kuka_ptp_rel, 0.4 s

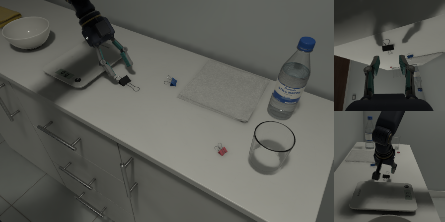R joints -34 64 34 97 -73 74 -10, 427 261 851, 39 -50 -77, 85 52 9, 51. Camera 435 -396 1329, 13 68 -72, 98 -20 -1

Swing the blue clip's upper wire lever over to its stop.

PTP_REL {A1 -3.09, A2 2.54, A3 -1.55, A4 -2.24, A5 -1.04, A6 3.46, A7 -5.41}
